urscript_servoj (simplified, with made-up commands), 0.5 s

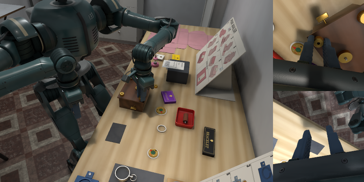R joints 90 62 -81 134 -84 96 2, 321 -214 133, 0 0 -100, -94 33 0, 31. L joints 83 24 -85 104 -95 94 -32, 414 46 85, 0 0 -100, -93 37 0, 19. Torso joints 331. Base. Camera 804 -472 646, -48 60 -63, 77 64 2
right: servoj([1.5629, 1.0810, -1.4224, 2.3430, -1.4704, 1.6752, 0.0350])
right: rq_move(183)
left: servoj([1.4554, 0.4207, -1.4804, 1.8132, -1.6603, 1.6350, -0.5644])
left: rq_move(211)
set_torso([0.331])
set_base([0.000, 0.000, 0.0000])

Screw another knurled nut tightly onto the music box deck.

right: servoj([1.5627, 1.0820, -1.4224, 2.3428, -1.4705, 1.6748, 0.0338])
left: servoj([1.4793, 0.4186, -1.5084, 1.8121, -1.6471, 1.6130, -1.7598])
left: rq_move(234)
